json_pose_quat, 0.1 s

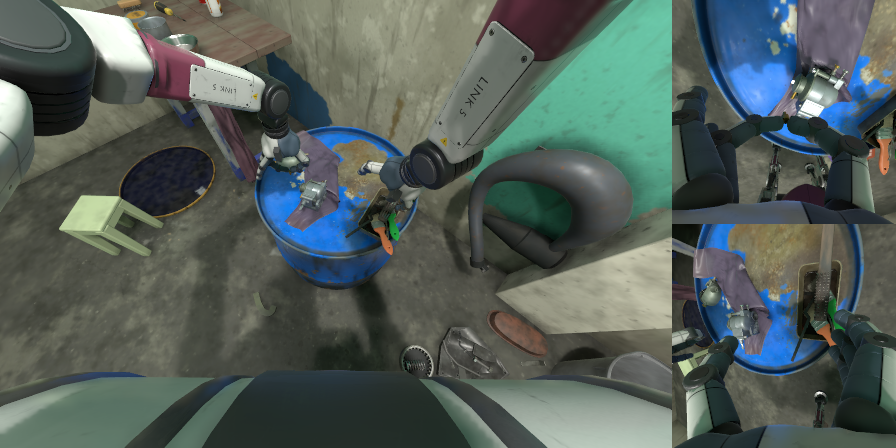R 671 -116 221, 46 16 -87, -41 -84 -36, 109, tips 0 -64 145, 23 63 147, 0 62 147, -23 62 147. L 777 139 151, 3 -1 -100, -3 -100 1, 3, tips 0 13 129, 23 -87 140, 0 -8 130, -23 -86 141. Camera 329 0 665, 47 0 -88, 1 -100 0
{"right": {"position": [0.671, -0.116, 0.221], "rotation": [0.139, -0.936, 0.248, -0.209], "gripper": 0.109, "thumb": [0.000, -0.064, 0.145], "index": [0.023, 0.063, 0.147], "middle": [0.000, 0.062, 0.147], "ring": [-0.023, 0.062, 0.147]}, "left": {"position": [0.777, 0.139, 0.151], "rotation": [0.004, 1.000, -0.014, 0.013], "gripper": 0.003, "thumb": [0.000, 0.013, 0.129], "index": [0.023, -0.087, 0.140], "middle": [0.000, -0.008, 0.130], "ring": [-0.023, -0.086, 0.141]}}

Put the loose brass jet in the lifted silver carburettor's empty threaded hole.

{"right": {"middle": [0.000, 0.063, 0.147], "ring": [-0.023, 0.063, 0.147]}, "left": {"position": [0.786, 0.159, 0.156], "rotation": [0.008, 0.997, 0.069, 0.018], "gripper": 0.000, "thumb": [0.000, 0.011, 0.128], "middle": [0.000, -0.005, 0.128]}}
